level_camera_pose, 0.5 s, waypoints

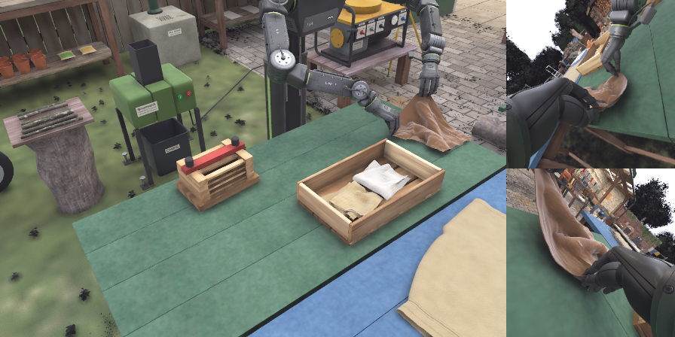R 464 838 1299, 21 97 -10, 88 -24 -42, 0, tips 14 38 105, 20 44 106, 3 38 105, -11 38 103, -24 39 92. L 604 761 1431, -8 96 -25, 30 27 92, 0, tips 15 -37 102, 20 -47 105, 4 -45 104, -11 -40 102, -23 -42 92. Base. Camera 858, -4 60 80, 100 6 0
R616709575521597490588476458000t500500500i500500500m500500500r500500500l500500500 L651690608492596475530527592000t500500500i500500500m500500500r500500500l500500500 B500500500

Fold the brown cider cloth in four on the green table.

R615704575520597490587477457001t503530485i496481491m502494496 L652686608493597477528524593001t501481490i497513494m500506497r500499500
